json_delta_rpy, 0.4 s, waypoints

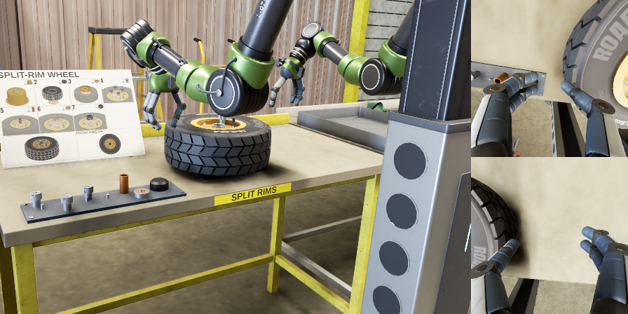R 623 -198 187, 22 4 -98, 17 -99 0, 99, tips 0 -58 146, 12 58 147, -12 57 147. L 550 276 164, 2 -1 -100, 8 -100 1, 36, tips 0 27 145, 12 -26 146, -12 -25 146. Base. Camera -568 777 436, 80 -53 -29, -54 -84 5

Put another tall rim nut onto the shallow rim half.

{"right": {"position": {"x": 0.0, "y": 0.1, "z": 0.0}, "rotation": {"roll": -0.1, "pitch": 0.0, "yaw": 0.0}, "thumb": {"thumb_x": 0.0, "thumb_y": -0.2, "thumb_z": -0.1}, "index": {"index_x": 0.0, "index_y": -0.4, "index_z": 0.1}, "middle": {"middle_x": 0.0, "middle_y": 0.3, "middle_z": 0.4}}, "left": {"position": {"x": -49.5, "y": 151.5, "z": -50.6}, "rotation": {"roll": 0.3, "pitch": 0.3, "yaw": 9.8}, "thumb": {"thumb_x": 0.0, "thumb_y": 0.7, "thumb_z": 0.0}, "index": {"index_x": 0.0, "index_y": 0.7, "index_z": -0.1}, "middle": {"middle_x": 0.0, "middle_y": -0.1, "middle_z": -0.1}}, "base": {"forward": 0.0, "left": 0.1, "turn_left": 0.0}}
